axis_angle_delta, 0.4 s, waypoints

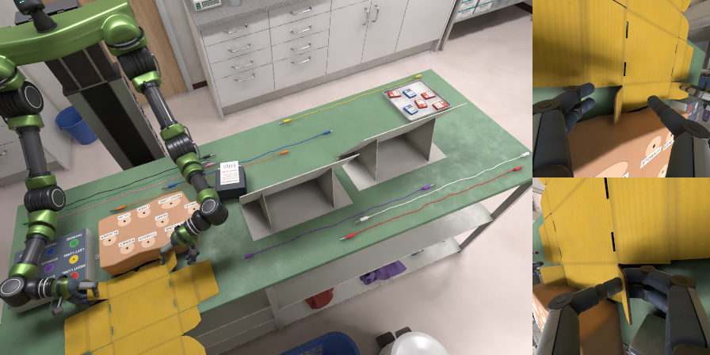R 739 -201 28, 25 55 -80, -6 -82 -57, 0, tips 0 -5 127, 12 9 130, -12 10 128. L 758 91 72, 17 -57 -80, -6 -82 57, 73, tips 0 46 145, 12 -45 147, -12 -45 146. Base. Camera 1289 301 1078, -57 17 -81, 41 91 -9

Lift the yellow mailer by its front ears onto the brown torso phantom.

right position: -0.1 0.0 0.0; rotation: 0.31 -0.45 0.84 0.1; thumb: 0.0 1.3 -1.0; index: 0.0 -1.4 -0.8; middle: 0.0 -0.9 -0.5
left position: -0.6 -1.0 -1.6; rotation: 0.04 0.09 1.00 0.7; gripper: 6.6; thumb: 0.0 -0.4 -0.5; index: 0.0 0.4 -0.4; middle: 0.0 0.5 -0.6
base: 0.0 0.0 0.0
